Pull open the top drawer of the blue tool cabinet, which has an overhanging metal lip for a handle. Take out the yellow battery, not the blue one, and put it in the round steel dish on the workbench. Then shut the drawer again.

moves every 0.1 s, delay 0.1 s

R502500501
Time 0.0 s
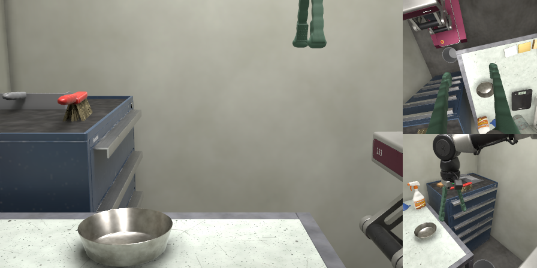C511 R544502438501600500501500400096e616416487

R498502506498501502500
R491507515494502504494
R483512526490503506500
R477517535487505508497
R474519538486506510500
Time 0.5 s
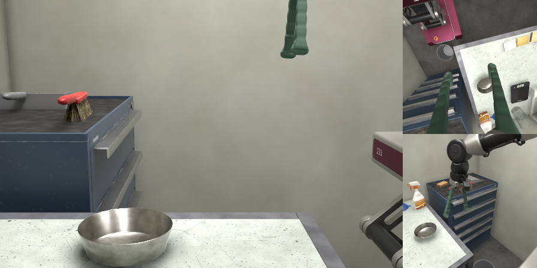C511 R536507448492599487497486401087e619413495

R474519539486505510497
R474518538486505510500
R473519539486506510496
R473519540486505510500
R474519540486505510496
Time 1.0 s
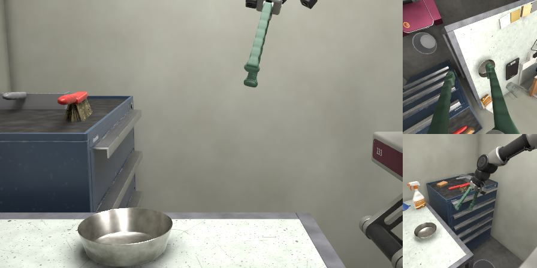C511 R521518469473589462492459409080e617413504

R474520540485506510500
R474519540485505511497
R474518540485505511500
R473519541485506511496
R473519542485506511500e450534543
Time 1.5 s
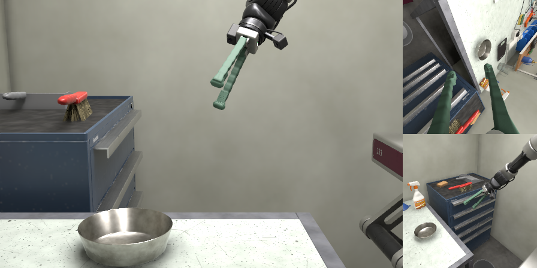C511 R505529491453568444493434426069e601421523

R474518541486505510497
R474518540486505510500
R473519541485506511496
R474518541485506511500
R474518540485506510497
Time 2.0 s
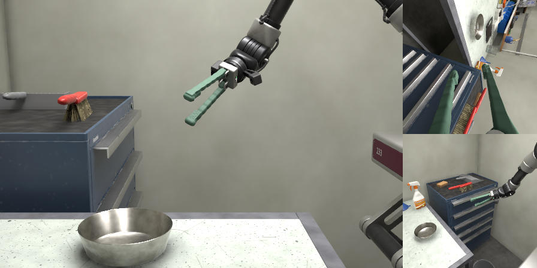C511 R489540513437540434500415448062e583440546

R475518539486506510500
R475518540486506510496
R475518540485506510500
R475518541485506510497
R474518541485506510500
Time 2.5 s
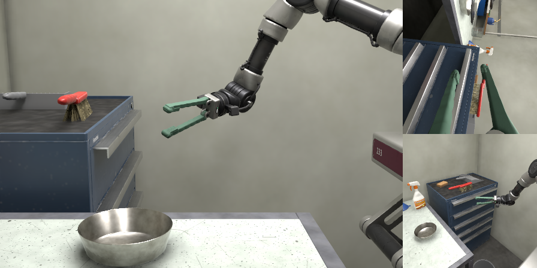C511 R474550535425509434512405473052e574471568

R474517540485506510496
R474518540486507510500
R475517538486507510500
R479515534487506508500
R485510525490504506500
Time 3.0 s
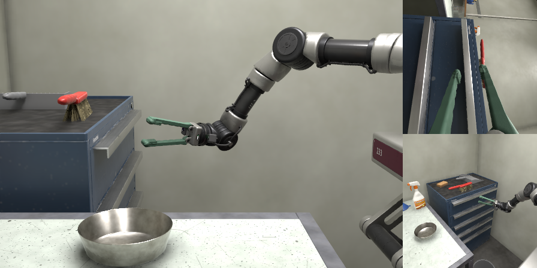C511 R460561557420479443528404496048e571509576

R492503513494503504500
R497500504
hold
hold
hold
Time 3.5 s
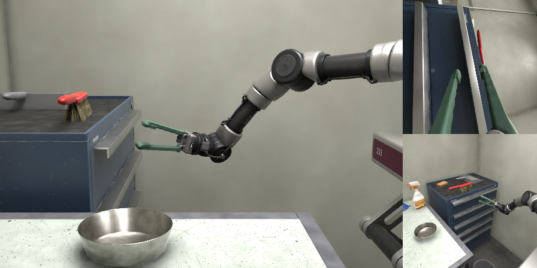C511 R457562561420474447531405501048e570517576

hold
hold
R503497498
hold
hold
hold
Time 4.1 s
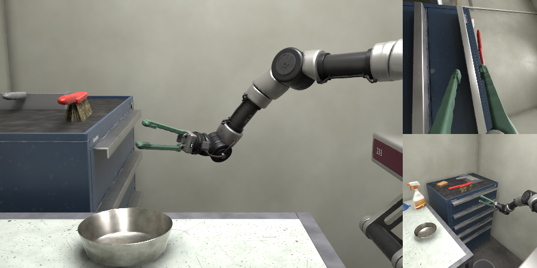C511 R457562561420474447531405501048e570516576

R496496499
R490493499
R486491498
R485489499
R487490499
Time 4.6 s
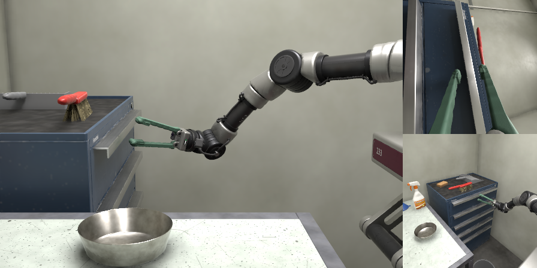C511 R451559560420474446531405500048e568518573

R491493499
R496496499
R500497498
hold
hold
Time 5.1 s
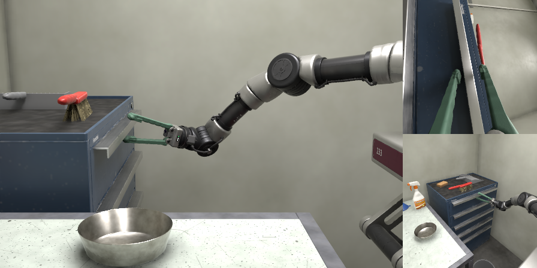C511 R447557560420474446531405501048e567520571

hold
R503498500500500500460
R503498499500500500460
R503498499500500500460
R503497499500500501472
hold
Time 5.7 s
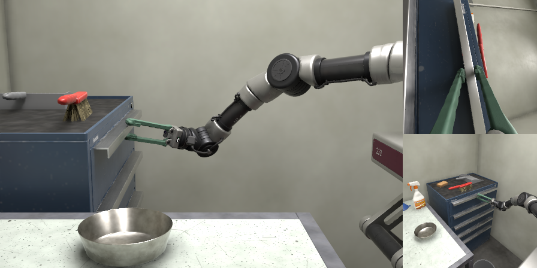C511 R447558560420474446530405500023e567521571

hold
hold
hold
hold
hold
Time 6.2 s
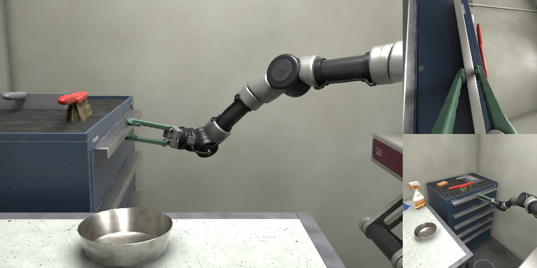C511 R447558560420474446531405500023e567521571

R504494499
R506494499
R509494499
R512495499
R516495499
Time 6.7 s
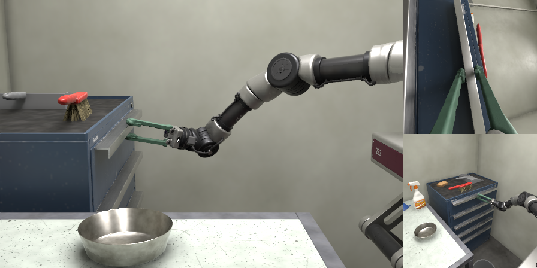C511 R448558560419474447531405500023e567519572

R519495499
R522495499
R523495499
R524495499
R526495499
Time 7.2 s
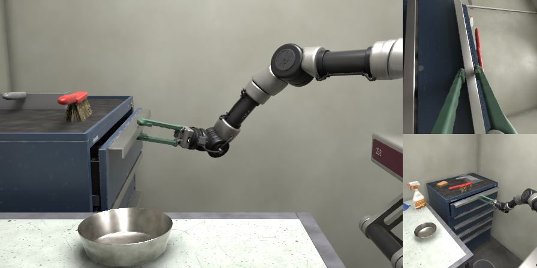C511 R457558560419474447531405500023e571512577

R528495499e501497501
R531495499e502495503
R533495499
R535495499
R538495499
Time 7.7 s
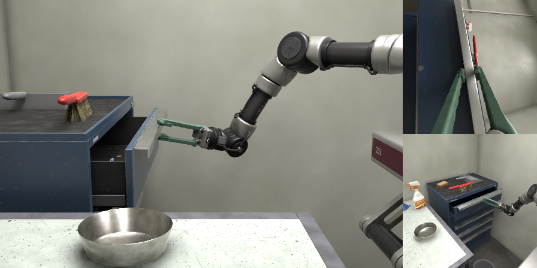C511 R473558561419474447531405500023e577503583

R540495499
R539495499
R537495499
R534495499
R531495499
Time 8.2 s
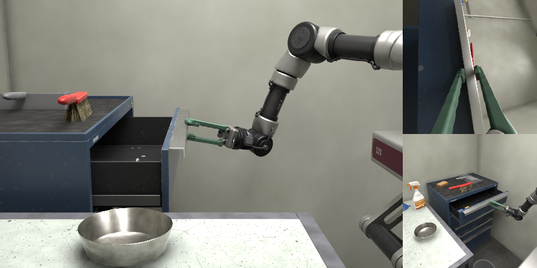C511 R492558561419474447531405499023e586497589

R528496499
R526496498
R523496498
R521496498
R518496498
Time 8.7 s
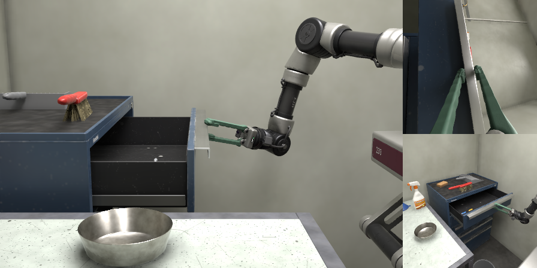C511 R504558561419474447531405499023e592494592

R516496498
R513496498
R510496498
R508496498
R506496498499499500522
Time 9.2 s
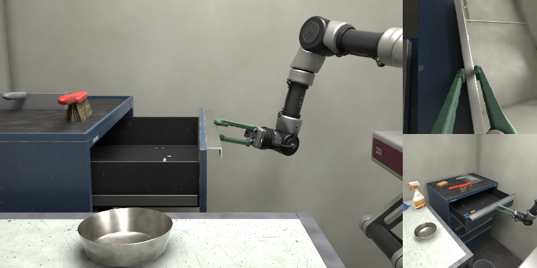C511 R509558561419474447531405499023e594493594

hold
hold
hold
hold
hold
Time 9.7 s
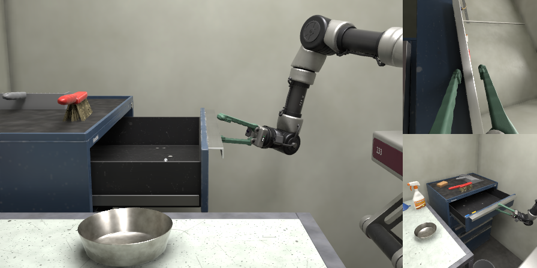C511 R510557561420473447531405501045e594493594

hold
hold
hold
hold
R502500501
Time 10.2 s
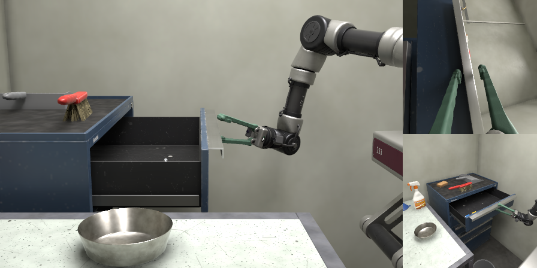C511 R510557561420474447531405501045e594493594

hold
hold
hold
R514503499e495507498
R526505499500500498500e499505500
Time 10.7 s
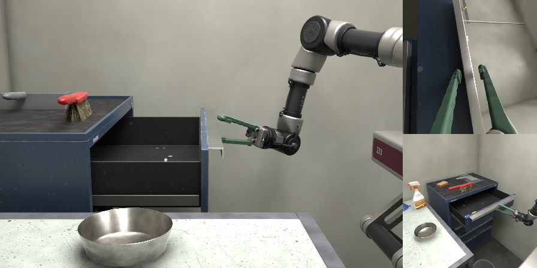C511 R512558561420474447531405500045e595493594

R528498498500500493500
R522489496500500487500
R511482494500500483500
R501477494500499481500
R495475494500499481500
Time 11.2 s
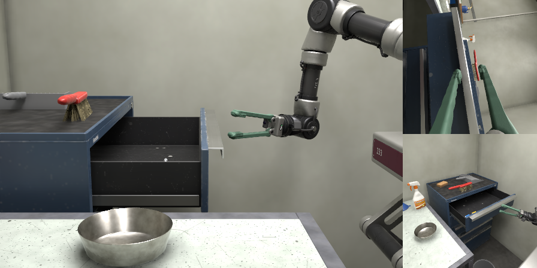C511 R520552559415494447506400500045e599472589

R494476494500500481500
R493478493500500482500
R491479494500499482500
R489480493500499482500
R487483492500500482500
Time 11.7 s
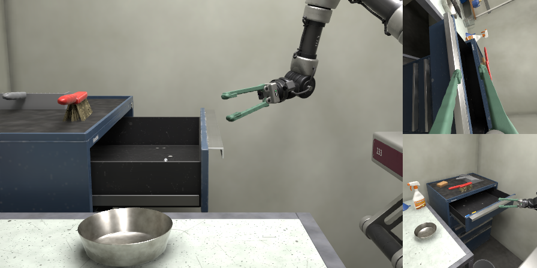C511 R515540555419524446471404500045e600444570

R485486492500500482500
R483489492500500481500
R481492491500500481500
R478495490500501482500
R476499489500501482500
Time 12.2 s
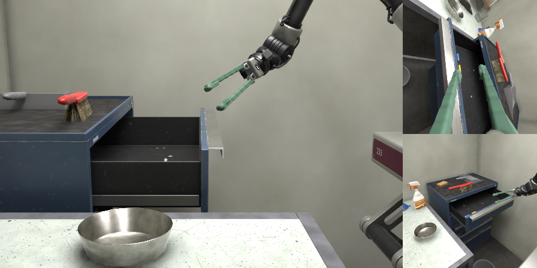C511 R505535550433551447440420500045e597434552

R473502488500500481500
R470505487500500481500
R468508486500501481500
R468508486500501482500
R468508486500501482500
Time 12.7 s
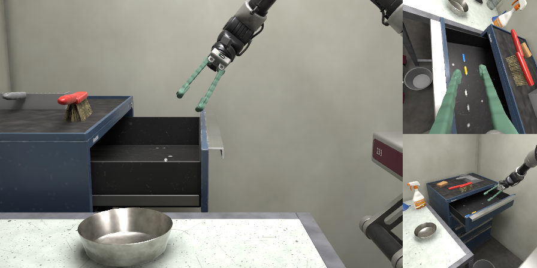C511 R488539543455572446416446499045e582439542

R471511487500501482500
R473515487500501481505
R477523487500501482500
R482531487500501482508
R489541488500501483500
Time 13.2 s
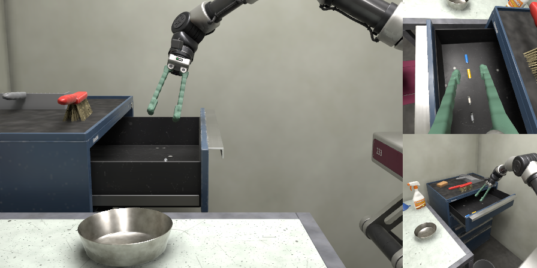C511 R473550536484583447402480499055e561462536

R495545489499500485503
R501538492499500488500
R504528494500501492500
R505513495500501496500
R506503497
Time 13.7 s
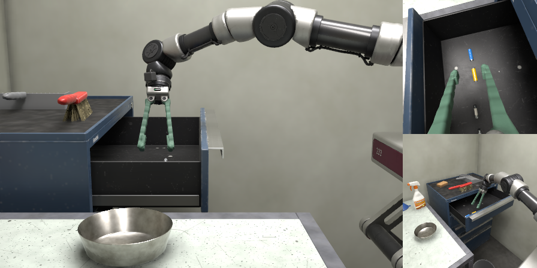C511 R471567532501585447400501499058e551488537

hold
hold
hold
R505499498
R505502498500500501476
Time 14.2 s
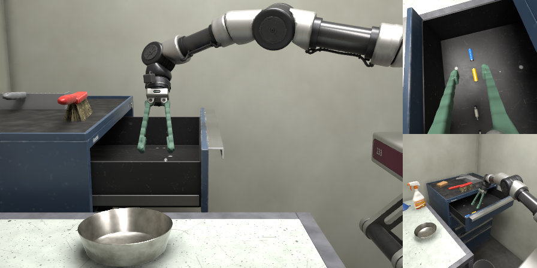C511 R471568532501585447400501499058e551488537

R504509498500500503500
R502517498500499504500
R501524498500499505500
R501527499500499506500
R501524499500500506500
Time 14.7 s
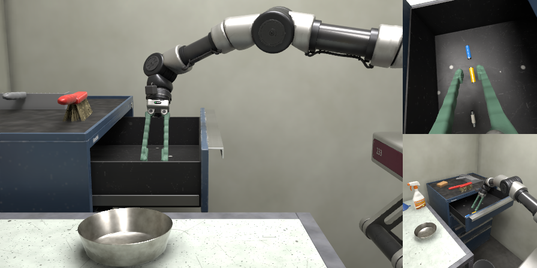C511 R469578532496584447400494498034e550490537

R502518499500500504500
R502512499
R503507499
R504503499
R504501499
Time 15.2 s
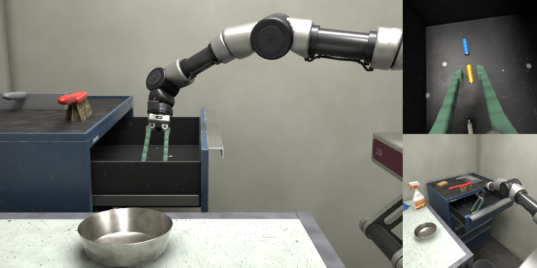C511 R468585532494584446400491497034e550494538

hold
hold
R505499499500500501466
hold
hold
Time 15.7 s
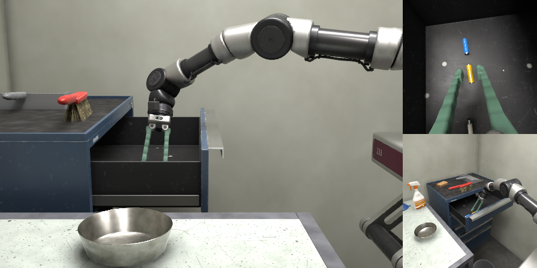C511 R468585532493584446401490497017e550493538

hold
hold
hold
R505485500500502500500
R506470499500503500500
R508455499500505500500
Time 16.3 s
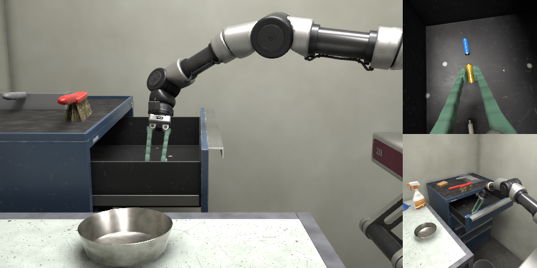C511 R469582532492584446400490499012e551487537

R509449496500506499500
R507448486500508499500e503476483
R507455474500509498500
R505468460500510498500
R504481452499510499500
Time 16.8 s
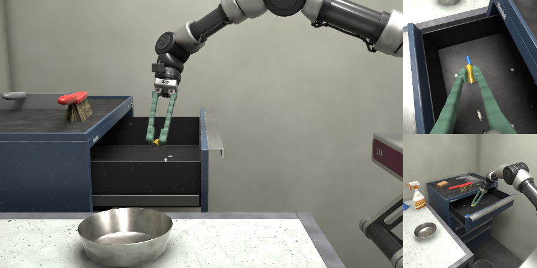C511 R472557523486584448401492514012e558461526

R503491447499510499500
R502496445499511498500
R502499446500510498500
R502499445499510499500
R503500445499510499500
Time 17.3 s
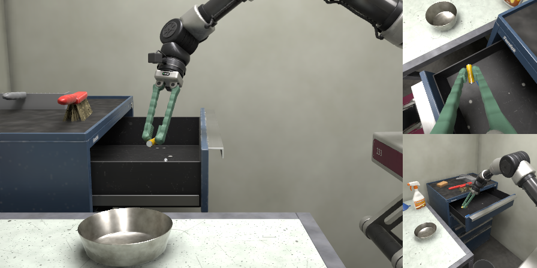C511 R472554494479584451406495532012e564450509

R503500444499510499500
R502501445500510499500
R502501445500510499500
R503502446499509499500
R503503445499509500500
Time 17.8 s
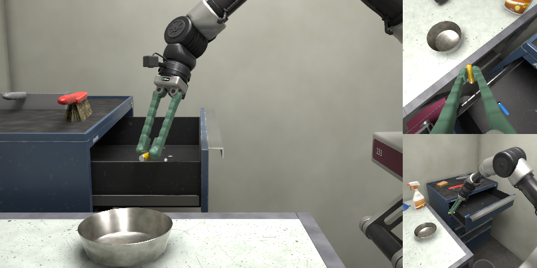C511 R473555464472585455413498550012e568447491

R502504446500509500500
R503504446499509499500e495523458
R503504446499508499500
R502504449500507500500
R503504459500507500500
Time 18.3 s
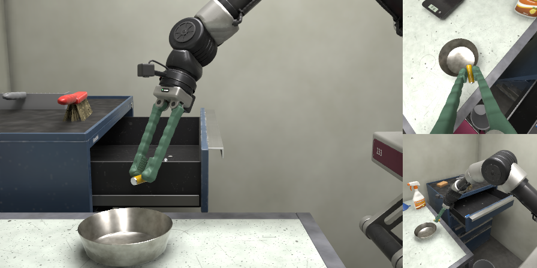C511 R474558434467585459422500563012e572451470

R502502472499505500500
R502500486
hold
hold
hold
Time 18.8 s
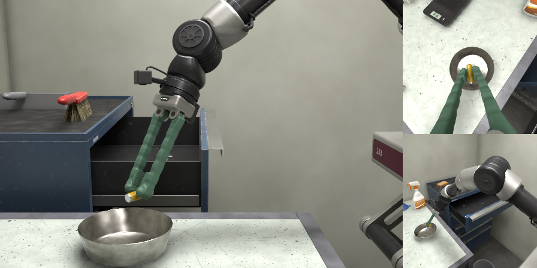C511 R475559424465585461426501567012e573453465

hold
hold
hold
R501498501
hold
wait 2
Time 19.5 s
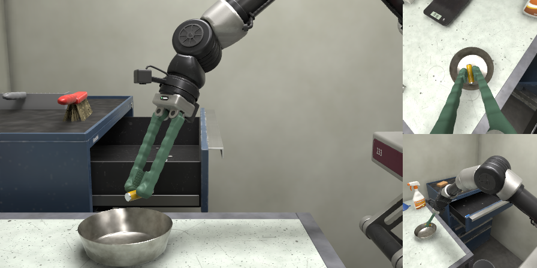C511 R474559424465585461426501567012e573453465

R500507499
R498515497500501501500
R496523495
R495527494
R495527495
R496524496
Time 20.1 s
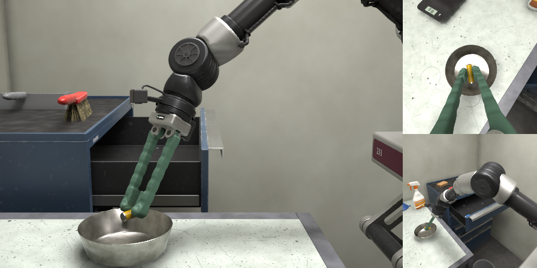C511 R472570421464585461426500568012e568462463

R497516497
R499509498
R501504499
R501502500500501500518
hold
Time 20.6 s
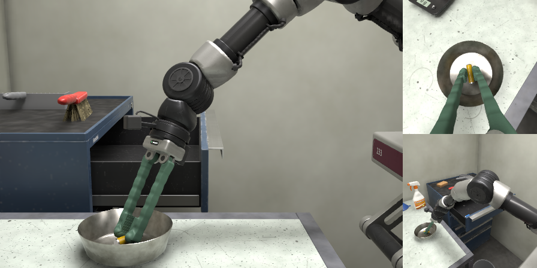C511 R470577420464585461427500568012e565467463

R502499500500500500500
hold
hold
hold
R506488506
R512475512
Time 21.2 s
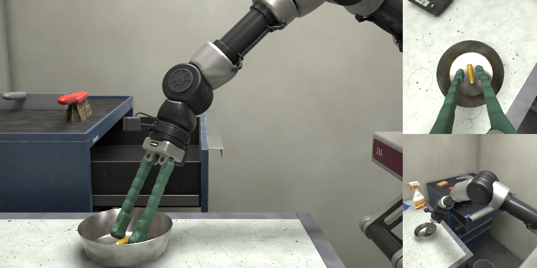C511 R470577420464585462427500568030e566465463

R518463519
R521460524500501500500
R524462531500504500500
R526468537500507500500
R527477543500510500500
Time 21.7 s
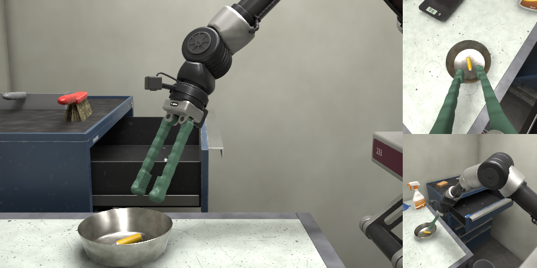C511 R480558433462585463430500571030e577443473

R527486546500512500500
R528490548499513500500
R528492549499514500500
R529493550500514500500e507489519
R529495548500514500500e507491518
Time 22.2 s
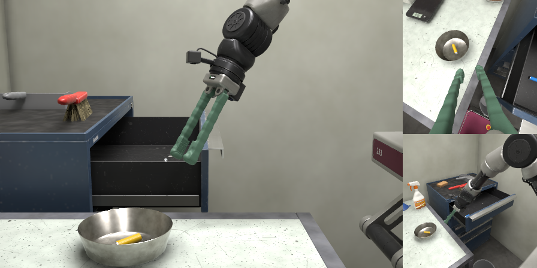C511 R494551458453584472448500586030e589428489

R530495549500514500500e507492519
R531495549500514500500
R531495547500513501500
R530497545500513501500
R529497547500513500500
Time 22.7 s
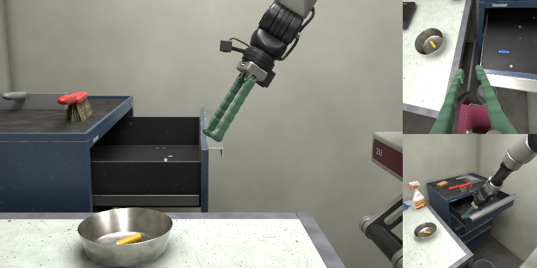C511 R508546485446583484472500596030e602420494

R528497550500513500500
R525500550501512501500
R522503550501510501500
R517506551501509500500
R513511553500507500500
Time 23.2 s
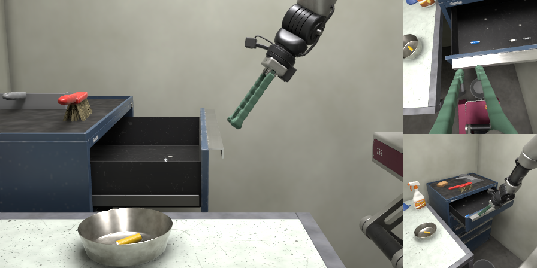C511 R520545512443582496493500600030e606417498

R508517551500504500500
R503522549501503500500
R499524547
R496523543
R488515529
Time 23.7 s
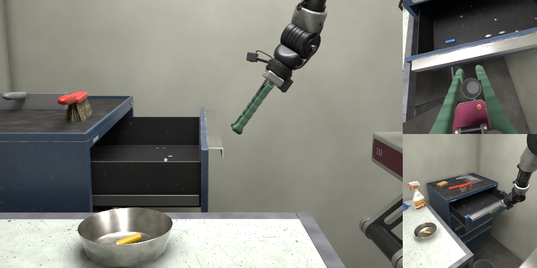C511 R521556540443582500500500600030e588427507

R483506514
R488501504
hold
hold
hold
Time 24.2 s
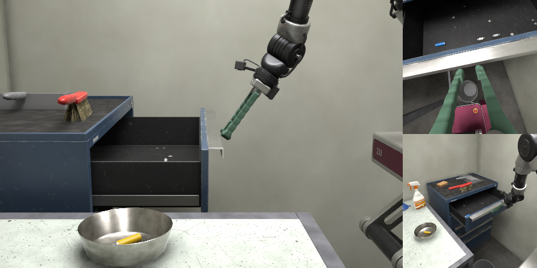C511 R515559545443582500500500600030e584430509

hold
hold
hold
R502500499
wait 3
R501499500
R500499500
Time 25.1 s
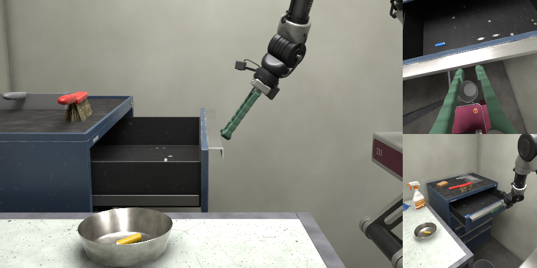C511 R515559545443582500500500600030e584430509

R497500500
R494500500
R491499500
R487499500
R484499500
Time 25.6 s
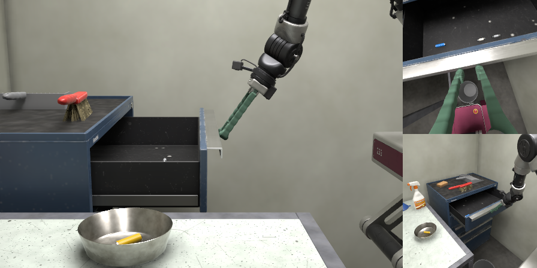C511 R512559545443582500500500600030e583431509

R482499500
R480499500
R477499500
R474499500
R472499500
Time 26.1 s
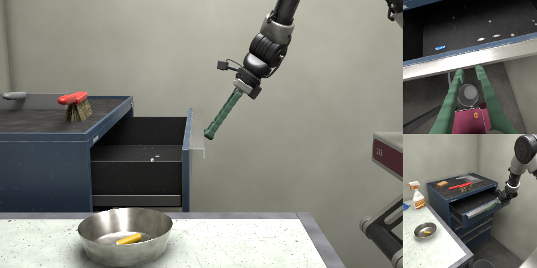C511 R501559545443582500499500600030e579434510

R470499500
R467499500
R465499500
R463499500
R464499500
